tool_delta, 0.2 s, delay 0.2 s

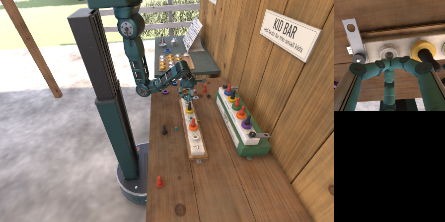R 99 642 897, 0 100 1, -56 1 -83, 6, tips 0 -7 152, 11 6 152, -12 7 152. Base. Camera 747, -3 64 77, 100 5 0

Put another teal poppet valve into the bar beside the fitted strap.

R500500508499500500494t500509495i487494493m513492493 B500500500
